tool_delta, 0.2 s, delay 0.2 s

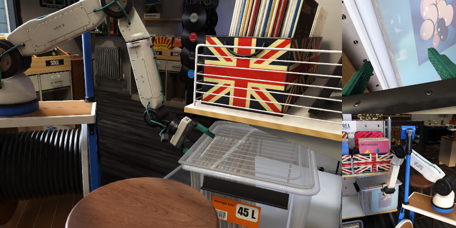R 134 411 978, 83 43 -36, -39 90 17, 101. Camera 726, 1 28 96, 100 -2 0

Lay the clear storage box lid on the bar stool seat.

R501518480524500499499
